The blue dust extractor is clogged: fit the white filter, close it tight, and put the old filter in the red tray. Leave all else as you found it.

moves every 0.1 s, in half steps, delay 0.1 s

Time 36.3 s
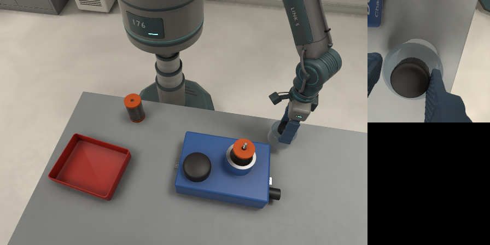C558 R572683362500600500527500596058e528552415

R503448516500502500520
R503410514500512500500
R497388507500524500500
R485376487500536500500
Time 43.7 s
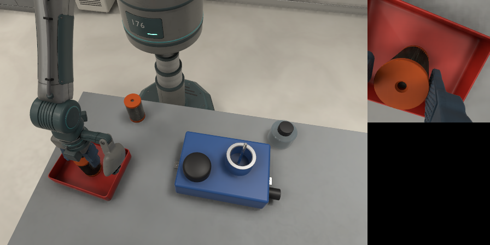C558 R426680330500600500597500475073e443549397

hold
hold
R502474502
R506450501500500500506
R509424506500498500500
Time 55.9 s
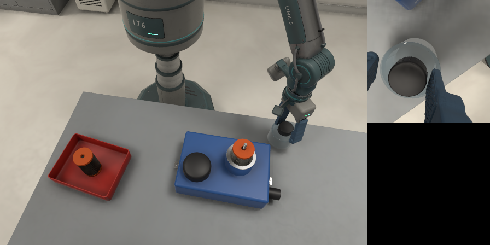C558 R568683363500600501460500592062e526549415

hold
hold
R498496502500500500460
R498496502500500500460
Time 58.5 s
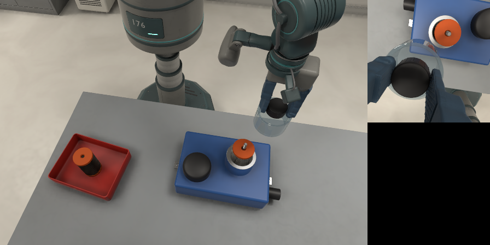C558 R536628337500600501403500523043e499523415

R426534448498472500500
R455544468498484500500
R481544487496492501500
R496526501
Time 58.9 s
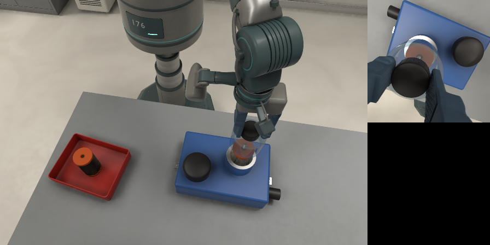C558 R525637328500600501400500509043e495530409

R499506504498500500500
R499494504
hold
R498500502
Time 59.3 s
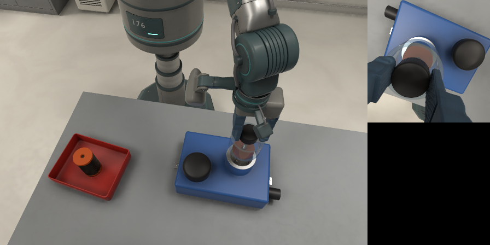C558 R525638329500600500400500509043e496530409

R500518502
R498538502
R499544504
R498536502
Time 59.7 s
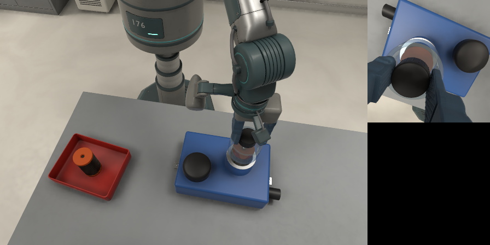C558 R525645328500600500400500509043e496533407

R499528504
R499526504
R498518502
hold
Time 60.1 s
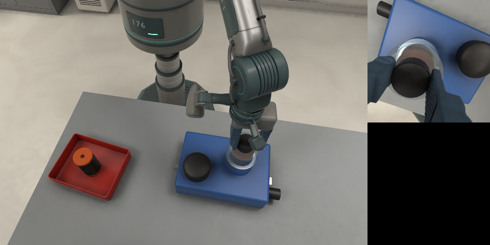C558 R526650329500600500400500509043e497536406

hold
R500500508500536500500
R501500516500574500500
R506500519500602500500
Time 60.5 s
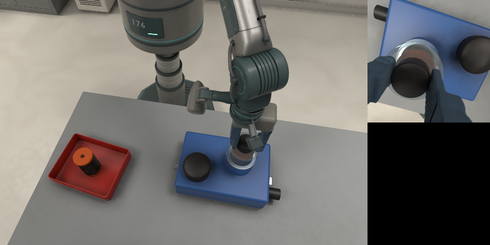C558 R526650330500600500406500533043e497535406

R510500520502614500500
R516500517502622498500
R517500513502624498500
R520500508502624498500
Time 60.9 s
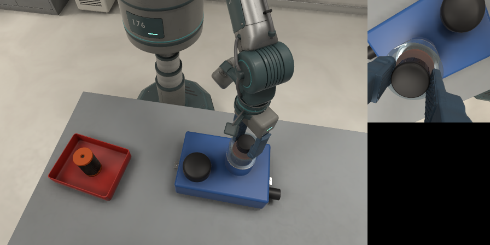C558 R529650333499600500453500588043e498534407

R519500504500624498500
R520500498499624496500
R517500494499624496500
R516500491499624496500
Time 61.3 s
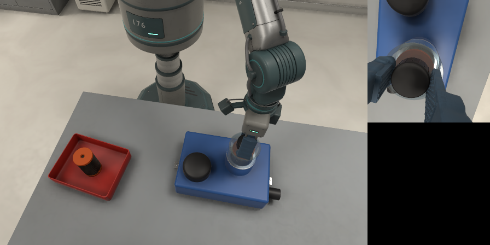C558 R534650333499600500549500587043e501536407

R512500487500624498500
R507498484500624498500
R504498481500624498500
R498498482500624498500
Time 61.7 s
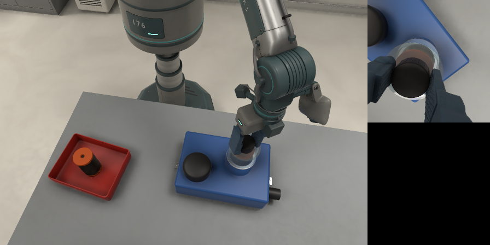C558 R536650329499600501599501516043e502540406

R494498481498624498500
R488498482498624498500
R485498485498624498500
R480498490498624498500
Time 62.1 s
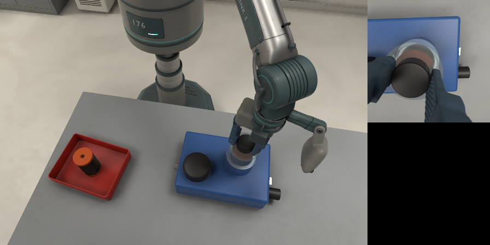C558 R535650324500600501574501433043e501543403

R478498492498624498500
R475498497498624498500
R476498501498620500500
R479498506498608500500
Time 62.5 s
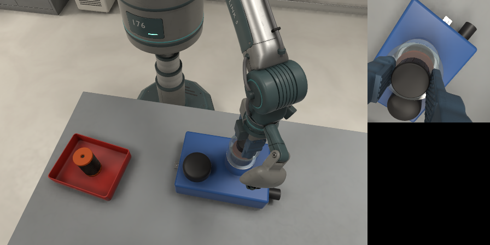C558 R531650323501600501495501400043e499543403

R481498508498590500510
R489498506498554502500
R495498505498520502500
hold
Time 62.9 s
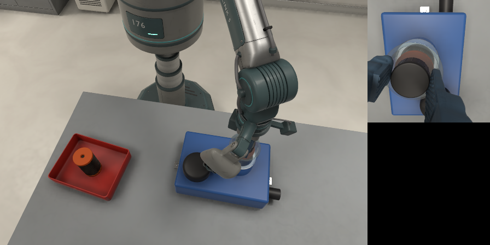C558 R528651323500600500453500412053e498542403

R499496504
hold
hold
R504494497500464500500
R511494494500426500500
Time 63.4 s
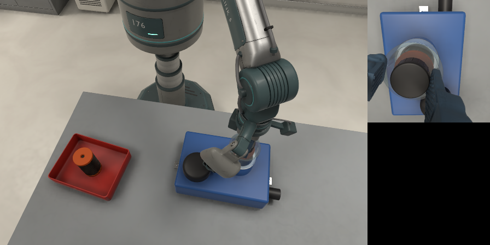C558 R528651323500600500453500412053e498541403

R519494494500398500500
R525498501500386500500
R524498507500380500500
R521496514500378500500
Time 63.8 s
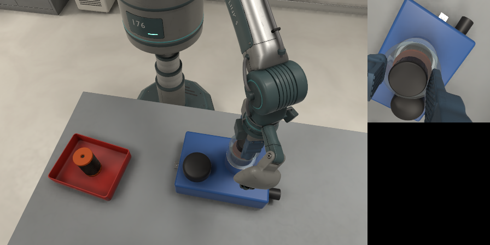C558 R532650322500600500518500402053e500544402

R518494519500378498500
R515496523500378498500
R511496526500378500500
R506498529498376500500
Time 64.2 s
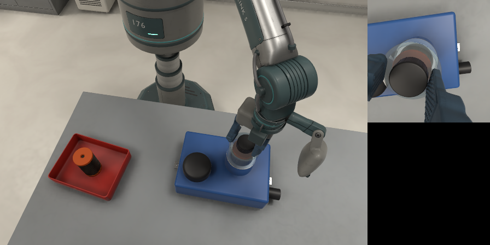C558 R536650326500600500593500462053e503542405

R500496529500376500500
R491496528500378500500
R487496525500378500500
R482496524500378500500
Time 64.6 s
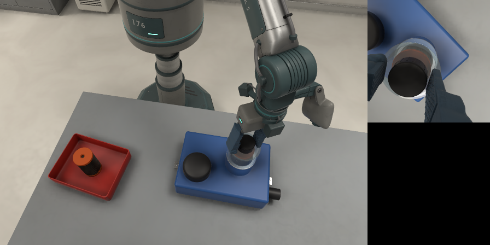C558 R536650331500600499587500549053e502536407

R477498519500378502500
R475498515500378502500
R473498509500378502500
R474496503500378500500
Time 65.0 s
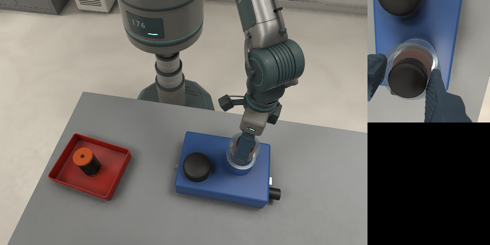C558 R532650334500600499517501599053e500533408

R473496497500378502500
R474496493500378502500
R477496486500378502500
R482496483500380500500
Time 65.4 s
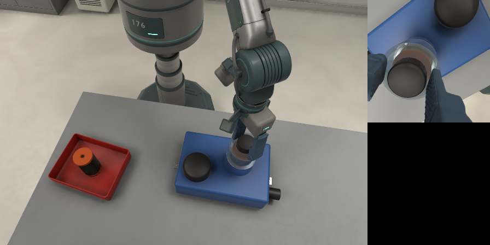C558 R527650333500600500434500575053e497533407

R492498481500392500500
R499498484498410500460
R500498492498446500460
R500494498498480500460
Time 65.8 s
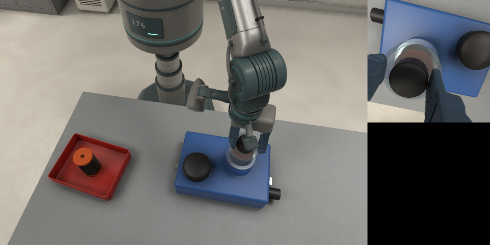C558 R525650329500600501402500517053e497536406

hold
R497496505500500500490
R497496505500500500490
R497496505500506500490
R500496510500536500500
